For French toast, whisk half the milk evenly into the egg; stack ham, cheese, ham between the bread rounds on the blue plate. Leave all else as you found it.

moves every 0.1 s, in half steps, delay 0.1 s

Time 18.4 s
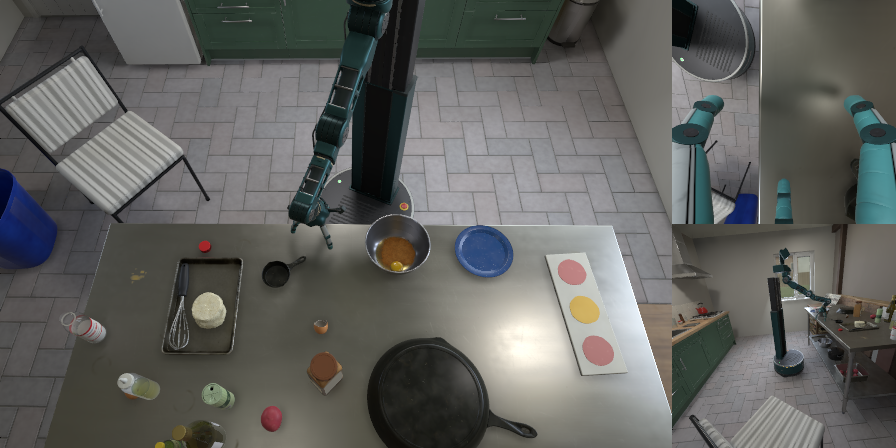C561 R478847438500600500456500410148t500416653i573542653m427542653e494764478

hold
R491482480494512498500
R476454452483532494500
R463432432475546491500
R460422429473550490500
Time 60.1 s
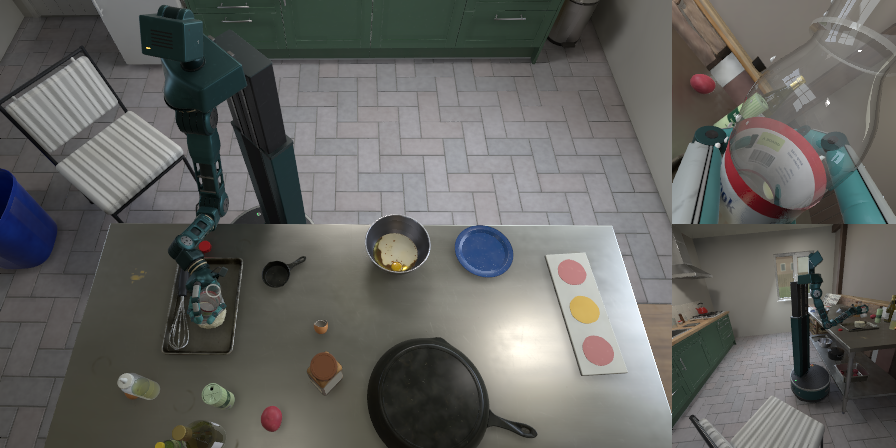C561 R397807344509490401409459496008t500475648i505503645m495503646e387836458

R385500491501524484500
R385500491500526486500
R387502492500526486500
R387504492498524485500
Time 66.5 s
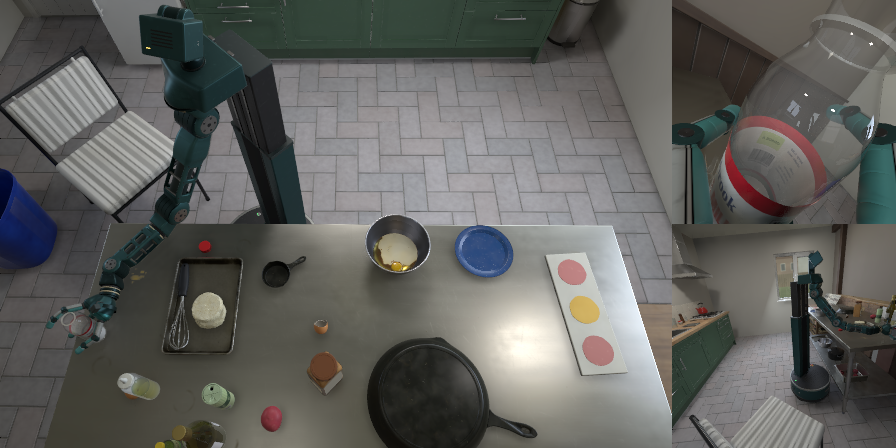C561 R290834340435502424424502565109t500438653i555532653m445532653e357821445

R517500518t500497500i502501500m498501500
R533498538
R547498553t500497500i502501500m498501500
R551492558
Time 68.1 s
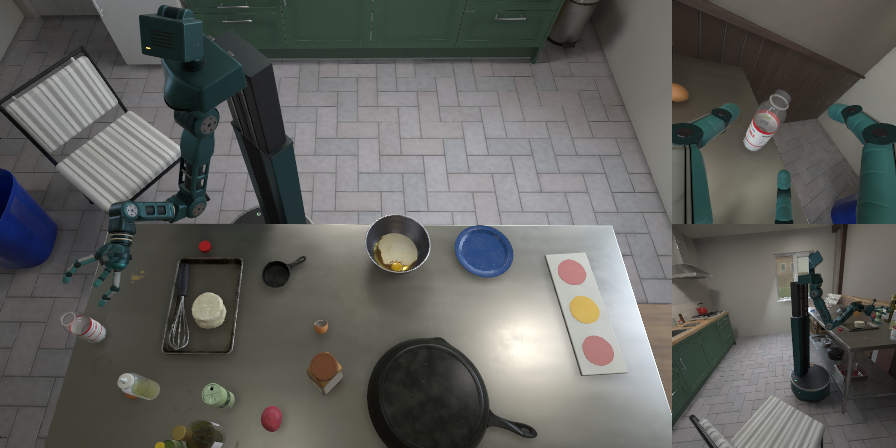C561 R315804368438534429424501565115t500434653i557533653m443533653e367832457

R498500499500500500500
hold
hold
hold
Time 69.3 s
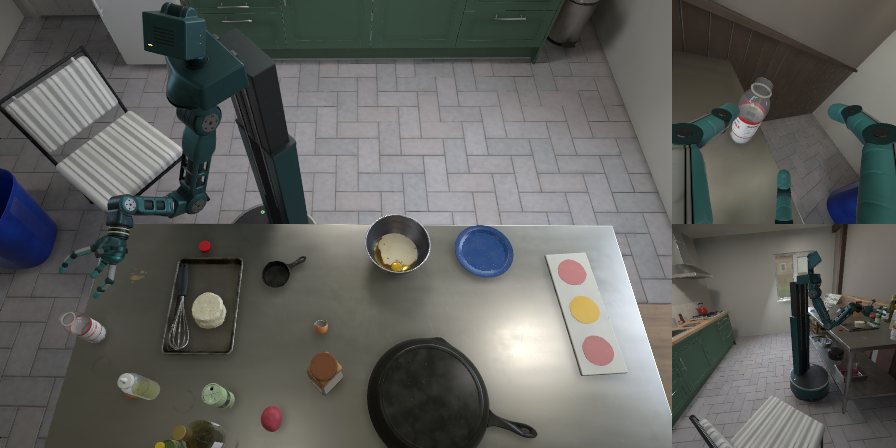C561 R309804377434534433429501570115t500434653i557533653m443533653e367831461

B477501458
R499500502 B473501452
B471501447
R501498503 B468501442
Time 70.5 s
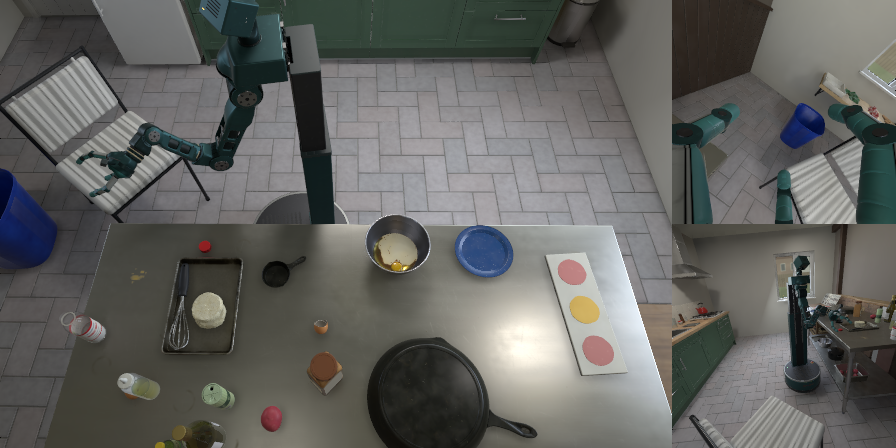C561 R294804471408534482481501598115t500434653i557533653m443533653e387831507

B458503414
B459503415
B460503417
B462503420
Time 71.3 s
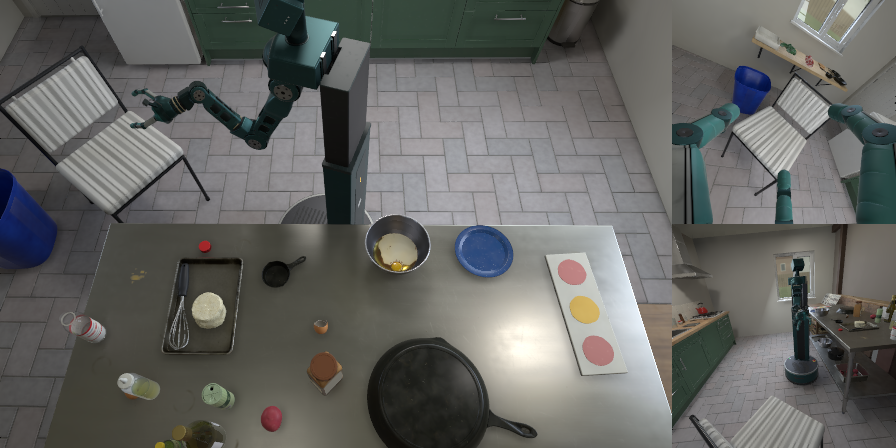C561 R321804542409534525527501596115t500434653i557533653m443533653e421831531

R498500499 B473502445
B477501452
B481501460
R497502498 B484501466
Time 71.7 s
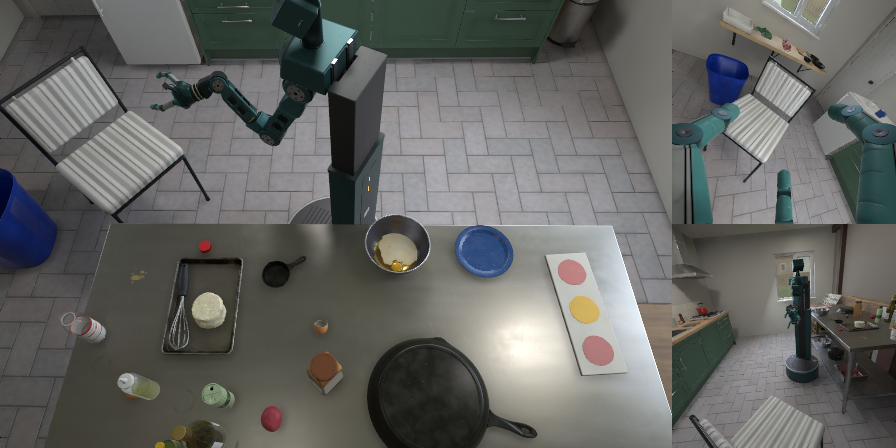C561 R336804561414534539542501591115t500434653i557533653m443533653e434831536

R497502498 B487501473
B491501481
B496501489
R497502498500498500500 B499501497
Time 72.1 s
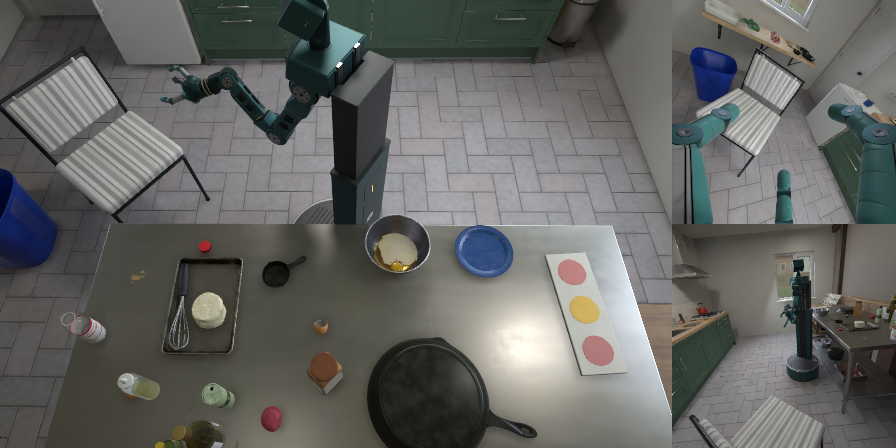C561 R344804568417534545548501588115t500434653i557533653m443533653e441831537

R496502500 B500501503
B500501509
B500501516
B500501523
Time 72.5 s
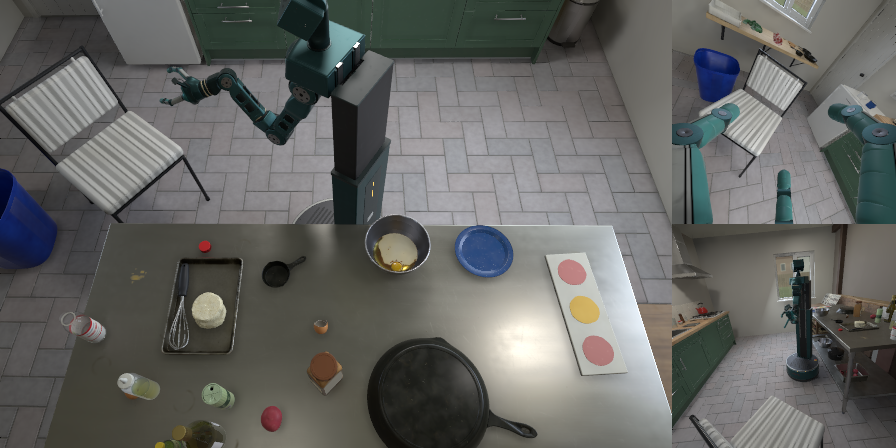C561 R342804566416534543545501589115t500434653i557533653m443533653e441831536

R501500498 B500501530
R499500497 B500501537
B500501542
B500501548
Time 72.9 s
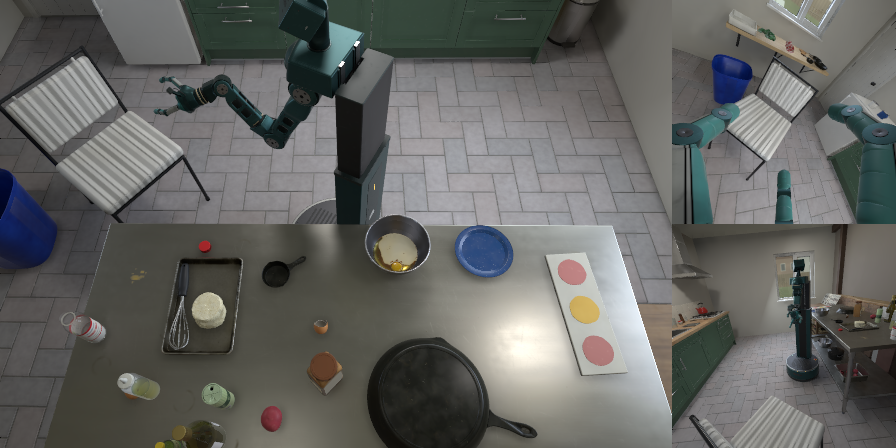C561 R338804551413534535537501593115t500434653i557533653m443533653e439831532

B500501553
R499500497 B500501558
B500501562
B499501566
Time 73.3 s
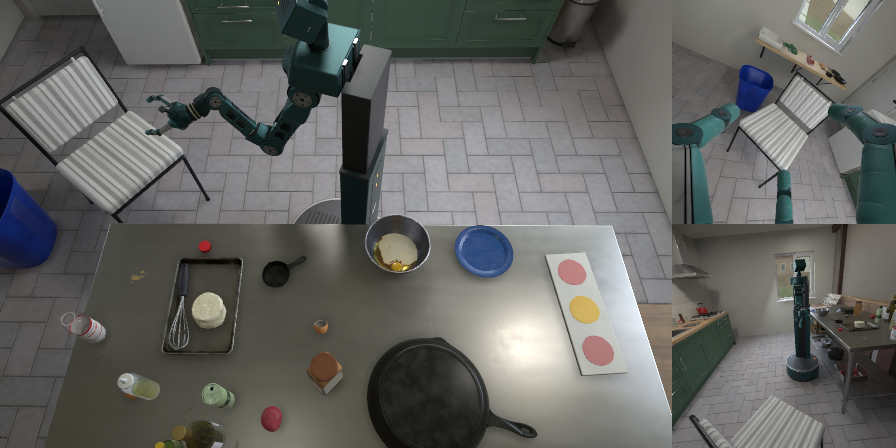C561 R333804527408534521522501597115t500434653i557533653m443533653e436831524

B499501570
B499501576
B499501579
B499501582
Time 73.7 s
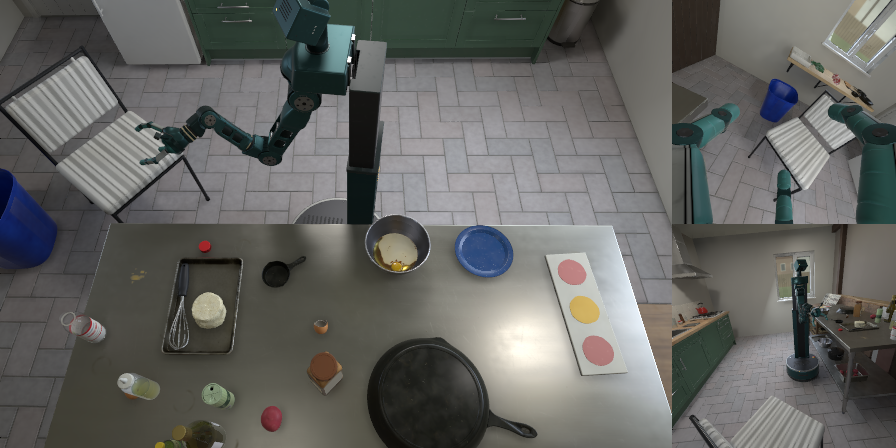C561 R333804493406534502502501600115t500434653i557533653m443533653e434831512

B499501584
R501500498 B499501586
B499501588
B499501590
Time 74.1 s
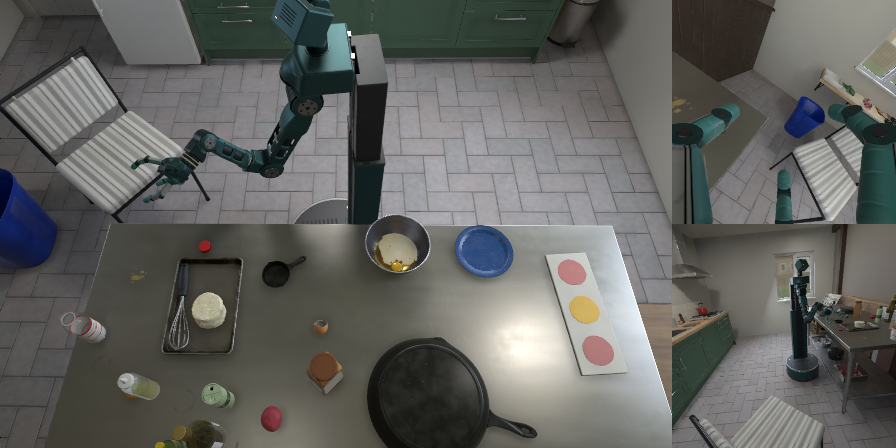C561 R341804455408534479478501598115t500434653i557533653m443533653e435831498

B499501590
B499501590
B499501592
B499501591
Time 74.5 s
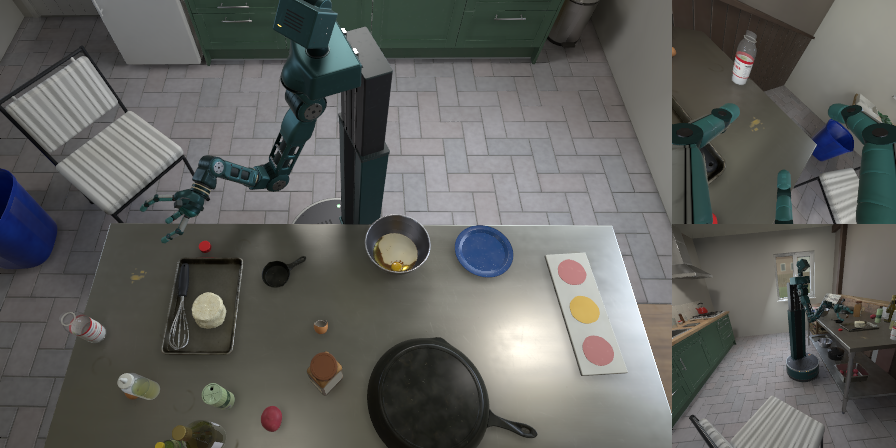C561 R360804418417534456454501589115t500434653i557533653m443533653e439831484

B499501589
B499501588
B499501587
B499501584
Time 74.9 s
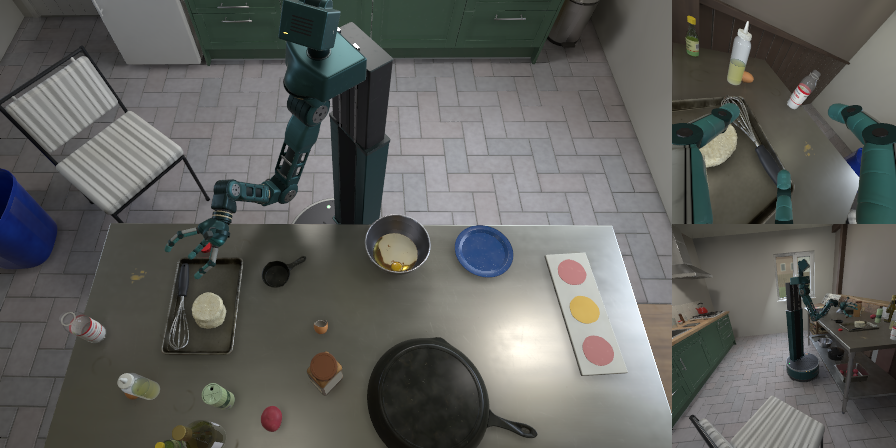C561 R387804387431534437433501574115t500434653i557533653m443533653e448831471

B499501581
B499502578
B499502576
B498502571
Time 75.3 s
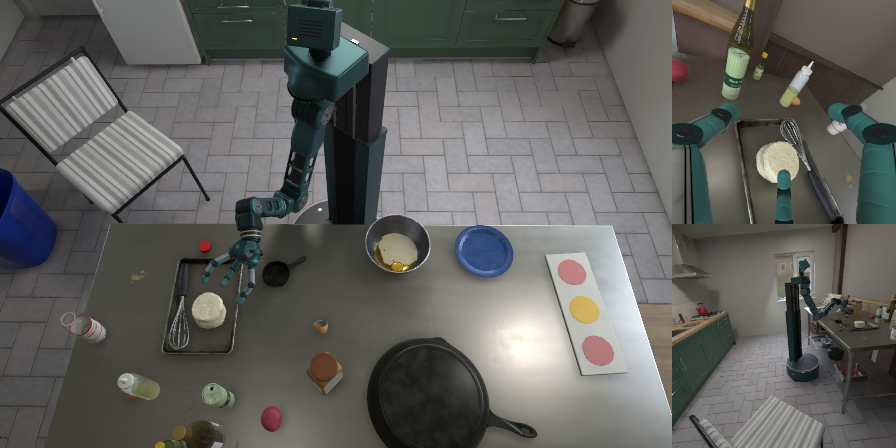C561 R418804366447534422417501556115t500434653i557533653m443533653e457831461

B498502567
R499498502 B499502563
B499502559
B499502552
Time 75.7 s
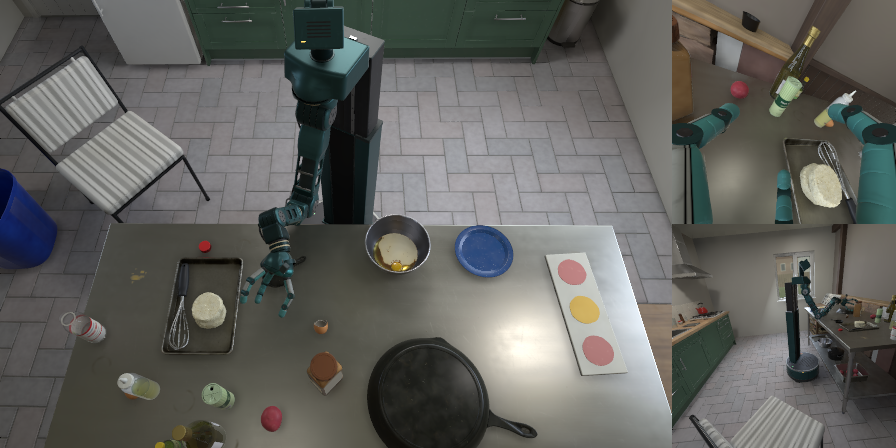C561 R446804354463534414408501540115t500434653i557533653m443533653e467831455

B498502547
R499500502 B498502542
B498502536
R499500502 B498502531
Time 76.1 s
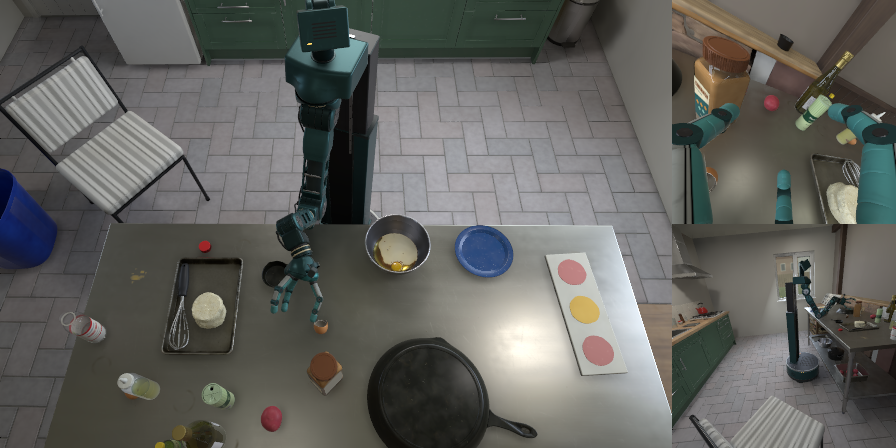C561 R466804349474534409404501527115t500434653i557533653m443533653e475831452

R498500499 B498502524
B499502519
B499502513
R497500501
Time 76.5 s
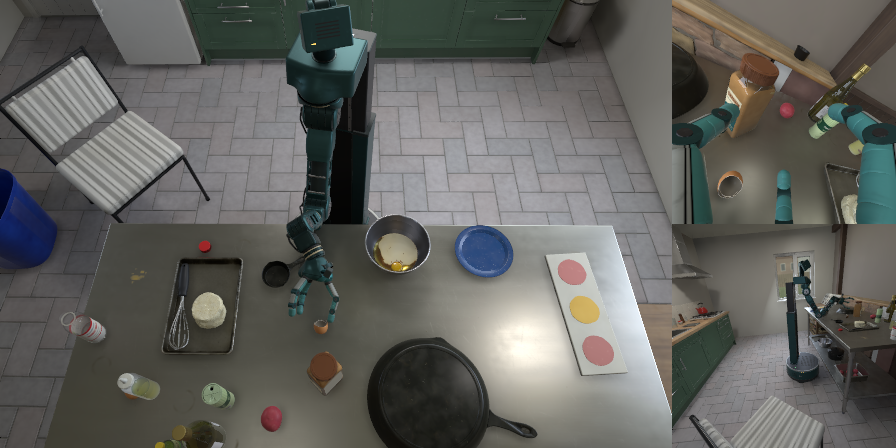C561 R477804348481534408402501521115t500434653i557533653m443533653e479831451

hold
hold
hold
hold
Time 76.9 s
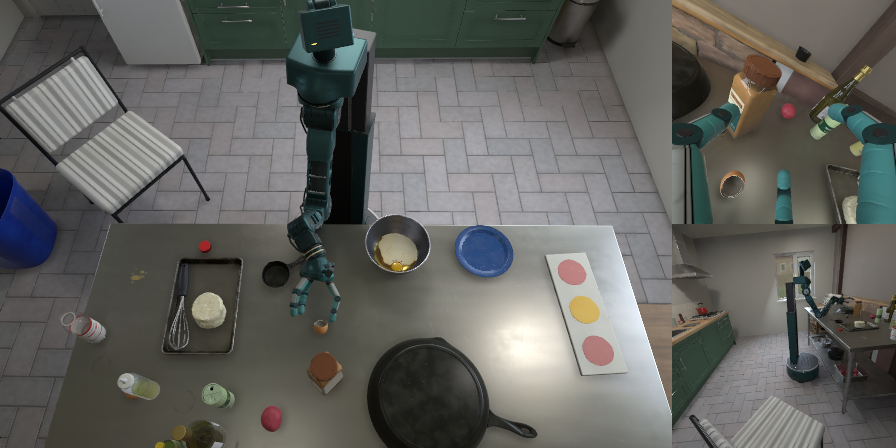C561 R477804348481534408402501520115t500434653i557533653m443533653e479831451

B500500500
hold
hold
hold
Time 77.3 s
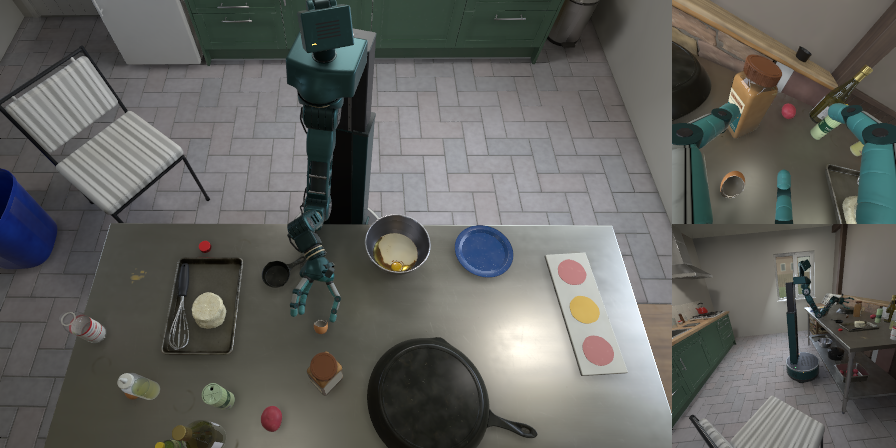C561 R477804348481534408402501520115t500434653i557533653m443533653e479831451

hold
hold
hold
hold
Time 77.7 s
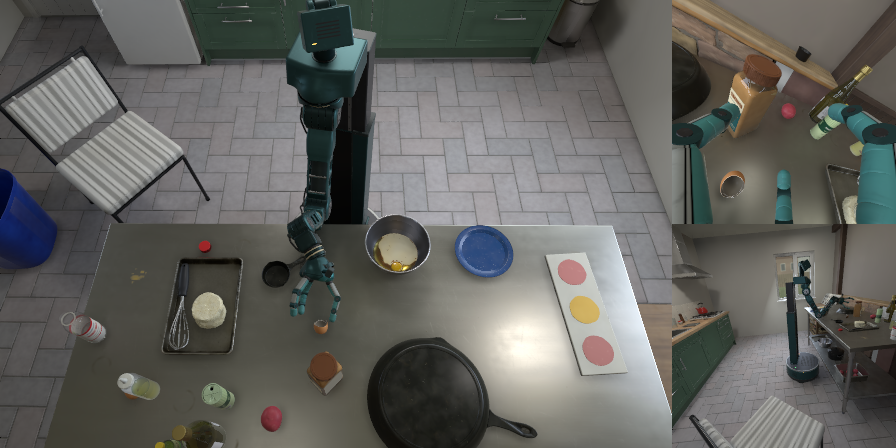C561 R477804348481534408402501520115t500434653i557533653m443533653e479831451

hold
hold
hold
hold
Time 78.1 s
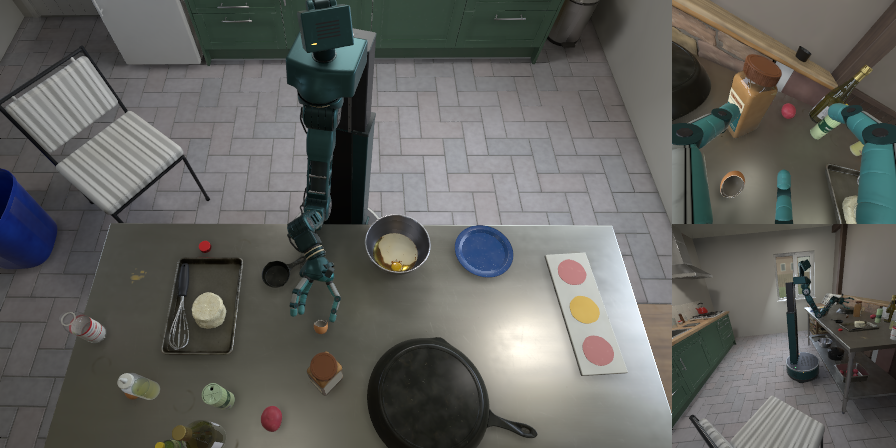C561 R477804348481534408402501520115t500434653i557533653m443533653e479831451

hold
hold
hold
hold
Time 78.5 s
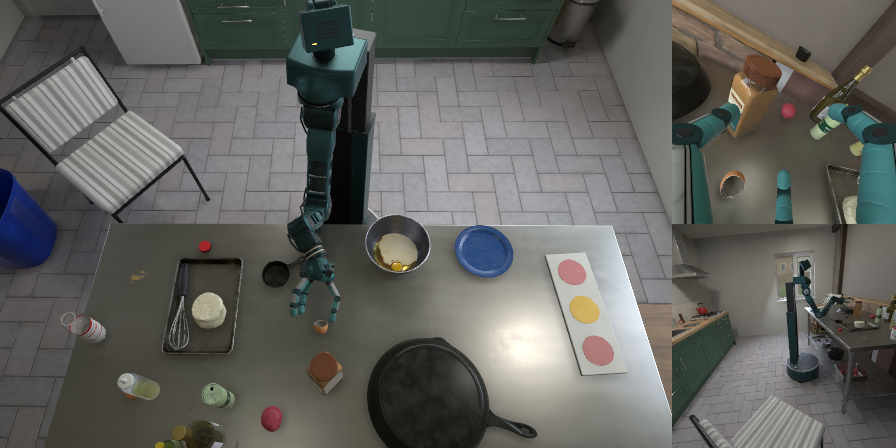C561 R477804348481534408402501520115t500434653i557533653m443533653e479831451

hold
hold
hold
hold
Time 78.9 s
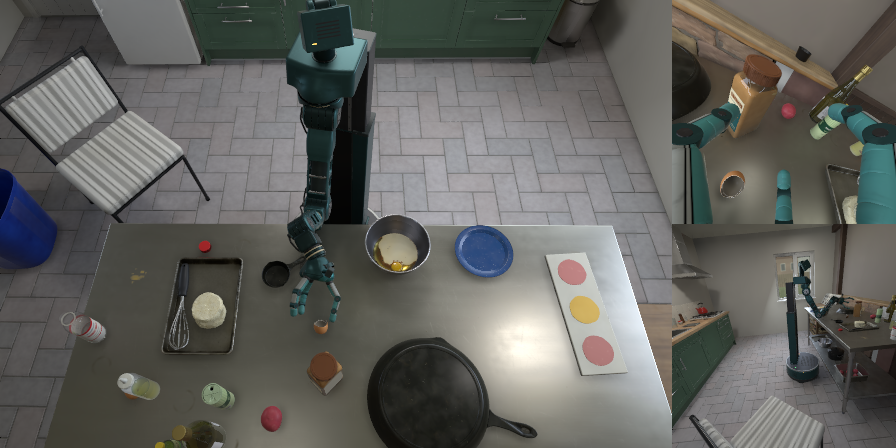C561 R477804348481534408402501520115t500434653i557533653m443533653e479831451

hold
hold
hold
hold
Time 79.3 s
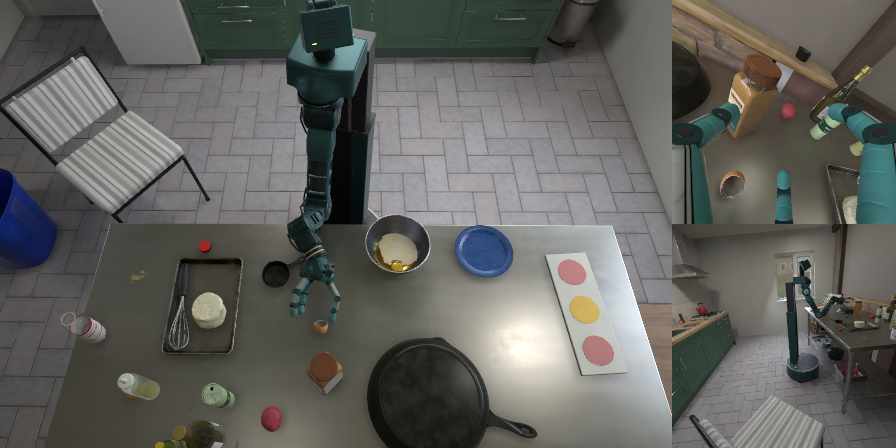C561 R477804348481534408402501520115t500434653i557533653m443533653e479831451

hold
hold
hold
hold
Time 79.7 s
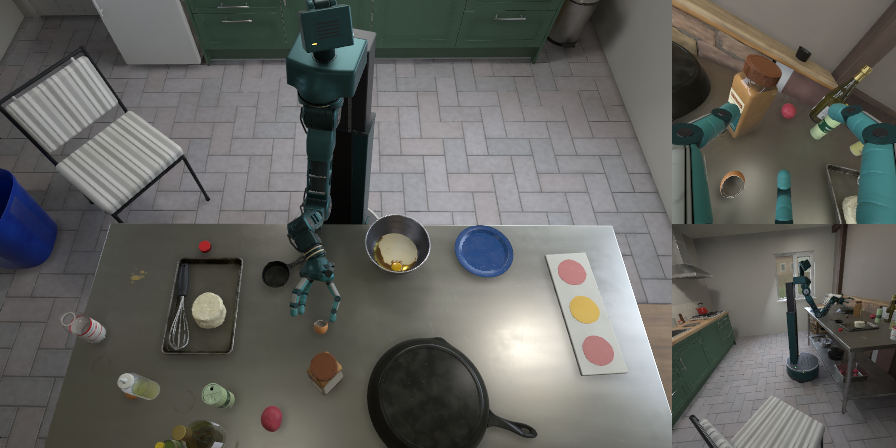C561 R477804348481534408402501520115t500434653i557533653m443533653e479831451

hold
hold
hold
hold
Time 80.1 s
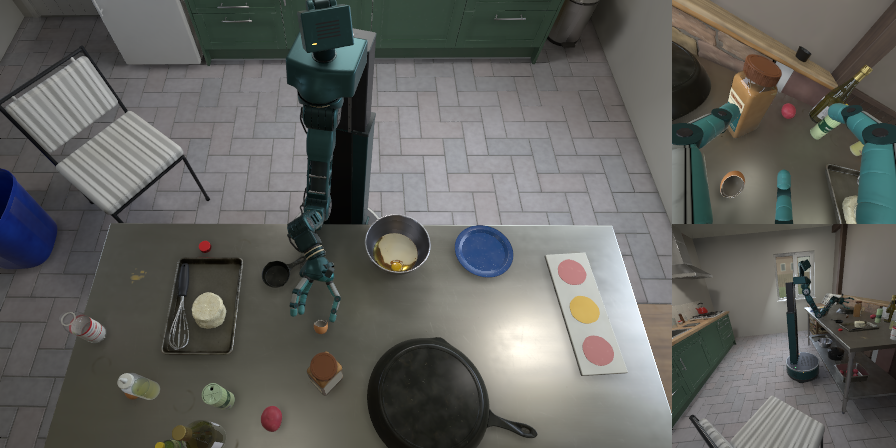C561 R477804348481534408402501520115t500434653i557533653m443533653e479831451

hold
hold
hold
hold
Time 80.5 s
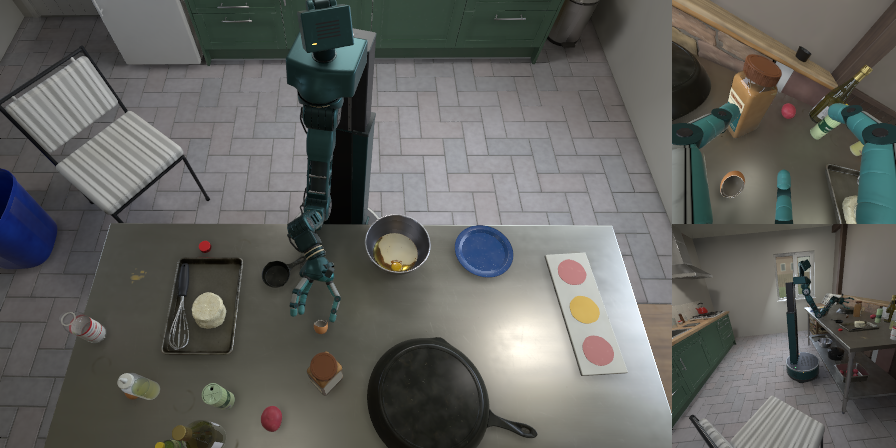C561 R477804348481534408402501520115t500434653i557533653m443533653e479831451

hold
hold
hold
hold
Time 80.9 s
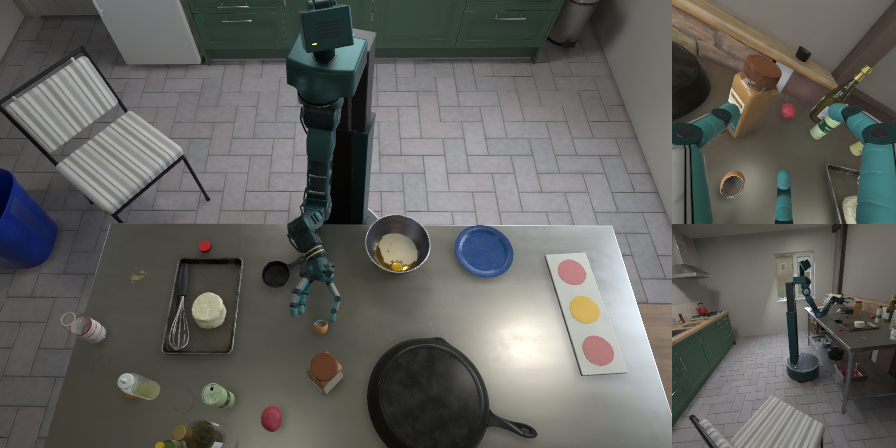C561 R477804348481534408402501520115t500434653i557533653m443533653e479831451

hold
hold
hold
hold
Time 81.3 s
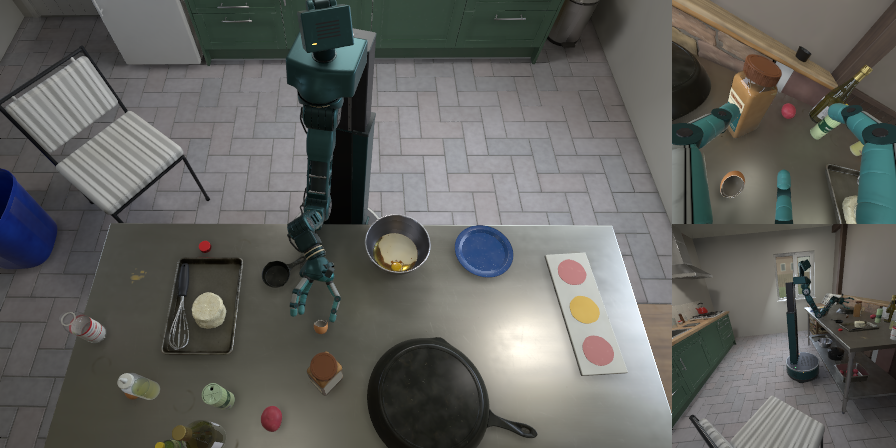C561 R477804348481534408402501520115t500434653i557533653m443533653e479831451

hold
R481518493503494521500t500507500i496498500m503498500
R462534485505486544500t500513500i491495500m508495500
R452540482508482555500t500512500i490494500m510495500
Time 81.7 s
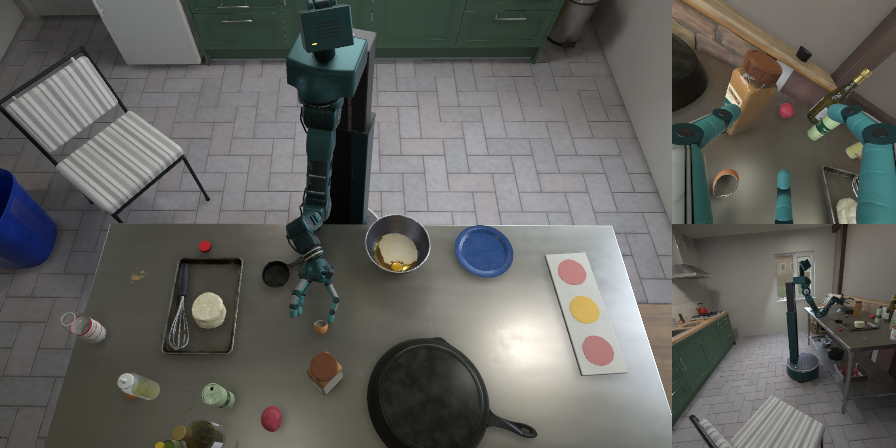C561 R475806347480533408402491518109t500438653i555532653m445532653e479831451

R454534483508480555500i490494500m510494500
R456528484506478554500t500503500i490494500m510494500
R459524486505476553500t500503500i490494500m510494500
R461518487505476553500t500505500i490494500m510494500
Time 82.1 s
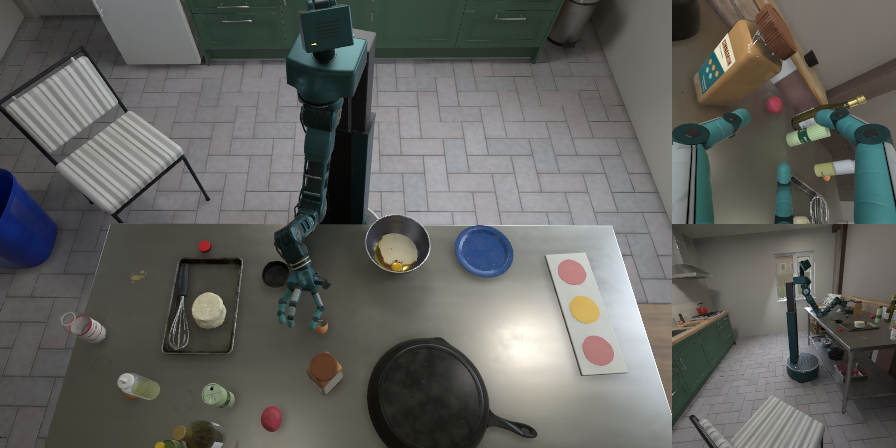C561 R466813344482530406412453502084t500448653i542524653m457525653e475829448

R463514488505474553500t500509500i496497500m505497500
R463510491504472550500t500511500i496498500m505497500
R462508493504472550500t500509498i488493497m512493497
R464506494505470548500t500502500i498499500m502499500
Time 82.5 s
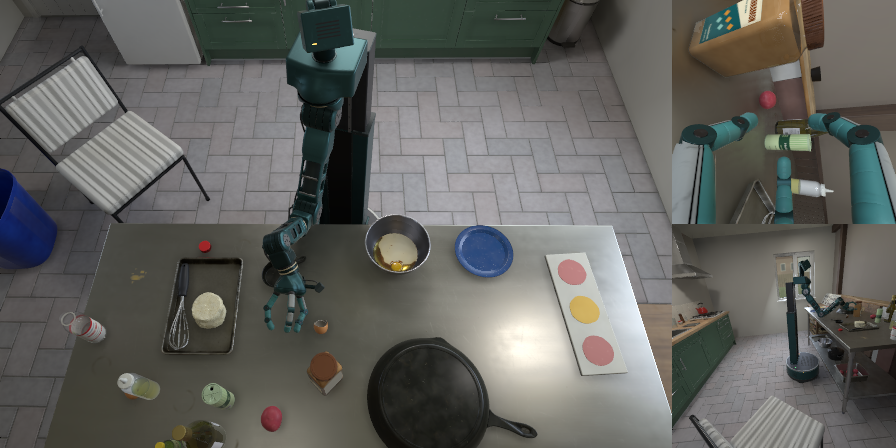C561 R458816341490527404435425486065t500458653i535520653m465520653e471827445

R463504495505468548500t500501500
R463502498505468548500
R462502500507468549500m498501500
R463500503508468548500t500501500
